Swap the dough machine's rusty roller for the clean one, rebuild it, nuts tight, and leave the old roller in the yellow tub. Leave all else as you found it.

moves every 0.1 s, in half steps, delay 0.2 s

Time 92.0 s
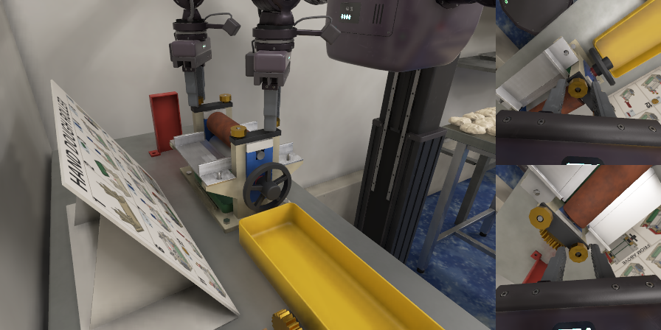C528 R471551420500600500471500404037e478459491 L509551384500600500469500405037e563442346

R503498499500618500500e500502496 L503498499500618500500e497506496
R503498499500618500500e500500496 L504500500500618500500
R502500501500618500500e500500496 L504500500500618500500e495506496
R502498501500618500500 L502498501500618500500
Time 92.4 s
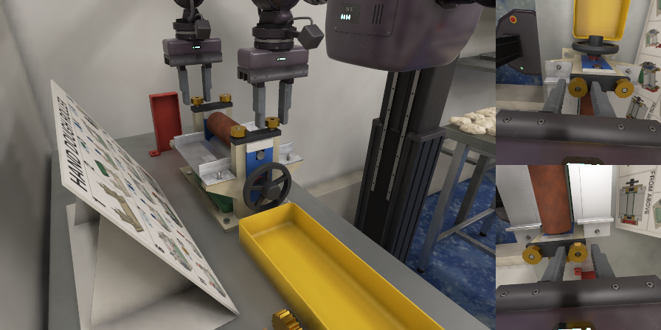C528 R471551420500600500407500463037e478459491 L509551384500600500406500465037e563440348

R504500502500620500500e499502497 L502500501501618498500
R504498502498612499484 L502498501500612500484
R504498502498580499500e499504497 L504498502500582500500
R502500501500544500500 L502498501500548500500
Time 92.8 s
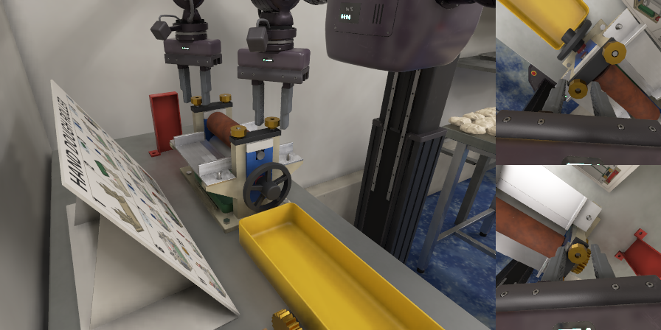C528 R471551420500600500413500549037e478459491 L509551384500600500414500551037e563439349

R503498499500518500500 L502500501500522500500
hold
hold
hold
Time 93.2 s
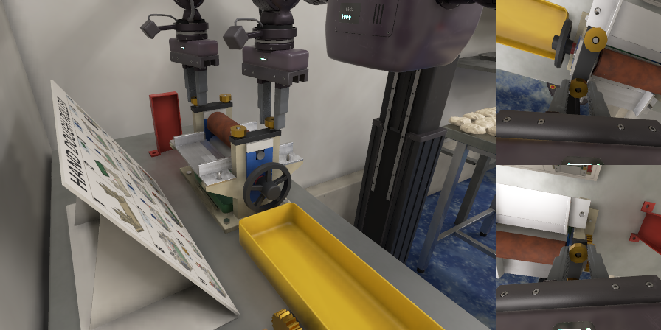C528 R471551420500600500432500573026e478460491 L510551384500600500435500576026e564437352

R502498501500500500492 L502500501500498500492
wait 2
R502498501500452500500 L502500501500452500500
R502498501500404500500 L502498501500404500500
R502498501500388500500e510478489 L502498501500388500500
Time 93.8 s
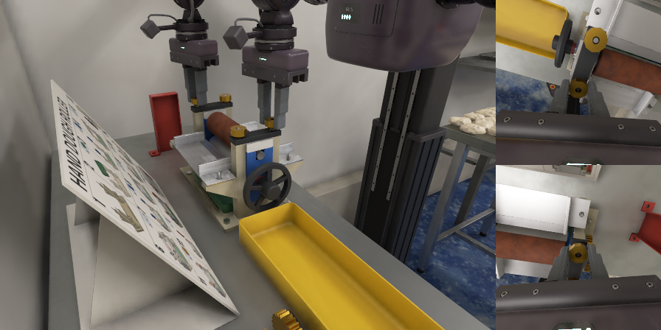C528 R471551420500600499428500570026e478460491 L510551384501600500431501572026e563437352

R502498501500388500500 L502498501499388502500
R502498501500388500500 L502498501499386502500
R502498501499388502500e512478488 L502498501500386500500e495522482
R502498501499386502500 L502498501500386500500
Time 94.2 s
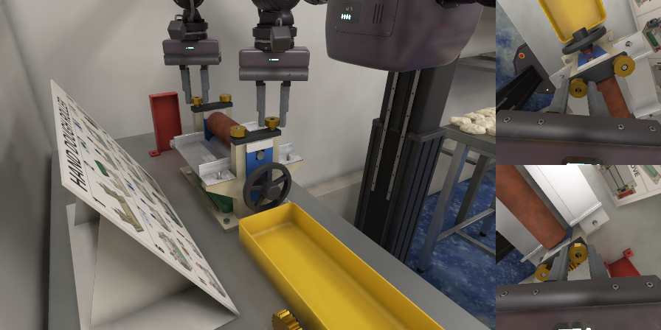C528 R471551420500600500400500493026e479456490 L510551384500600500400500496026e563442347

R502498501499386502500 L502500501499386502500
R502498501499388502500e504492495 L502500501500386500500
R502498501499388502500 L502498501500386500500
R502498501499386502500e499502497 L502498501499386502500e494520489
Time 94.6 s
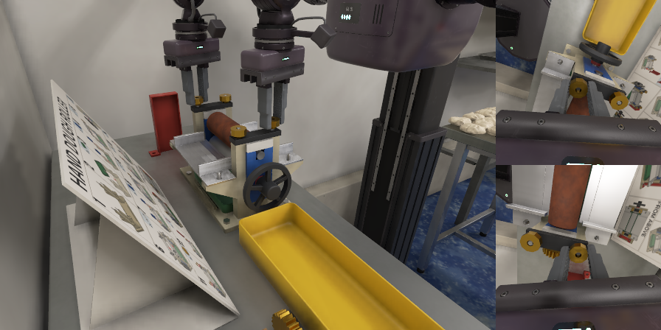C528 R471551420501600500440500420026e482451489 L510551384500600500438500422026e562447342

R502498501499386502500 L502498501500386500500
R502498501499388502500e496506498 L502498501500386500500
R502498501499388502500 L502498501500388500500
R502498501498386499500e499502497 L502498501498388499500e492518494
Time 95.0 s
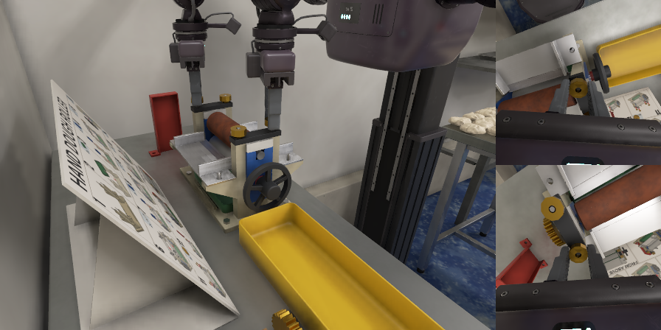C528 R471551420500600500522500402026e482450488 L510551384500600500520500402026e562452339

R502498501500386500500 L502498501500386500500
R502498501500386500500e498504499 L502498501500386500500
R502498501498388499500 L502498501498386499500e493500506
R502498501498388499500e496506498 L502498501500386500500e497492507
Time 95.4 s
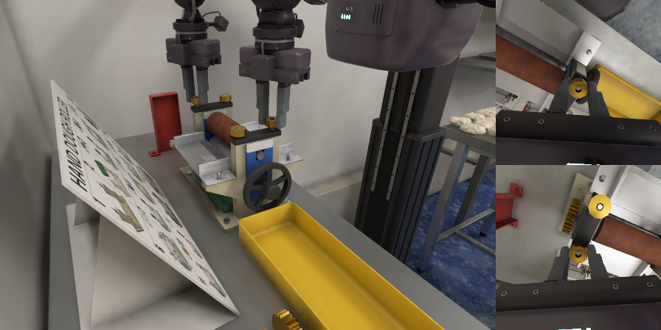C528 R471551420500600500588500453026e483450488 L510551384500600500587500451026e561456336

R502498501500386500500 L502498501500386500500
R502498501500386500500e496506498 L502498501500386500500e496498505
R502498501500388500500 L502500501500386500500
R502498501498388499500e498504499 L502500501500386500500e496506500
